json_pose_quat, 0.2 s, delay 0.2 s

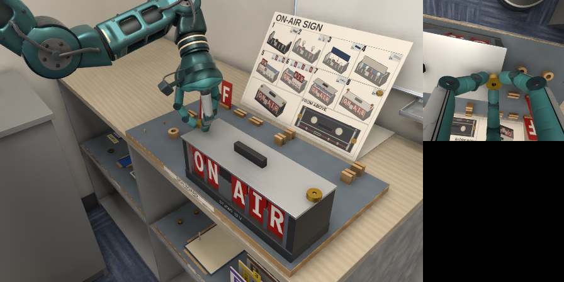R 530 34 153, 0 0 -100, 0 100 0, 19, tips 0 -17 151, 15 9 151, -16 9 151. Base. Camera 345 -598 555, 25 78 -57, 94 -35 -6
{"arm": {"position": [0.530, 0.034, 0.153], "rotation": [0.001, -0.002, -1.000, 0.001], "gripper": 0.019, "thumb": [0.000, -0.017, 0.151], "index": [0.015, 0.009, 0.151], "middle": [-0.016, 0.009, 0.151]}, "base": [0.000, 0.000, 0.000]}

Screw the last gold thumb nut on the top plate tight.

{"arm": {"position": [0.530, 0.035, 0.154], "rotation": [0.001, -0.119, -0.993, 0.002], "gripper": 0.004, "thumb": [0.000, -0.010, 0.149], "index": [0.006, 0.003, 0.147], "middle": [-0.007, 0.004, 0.147]}}
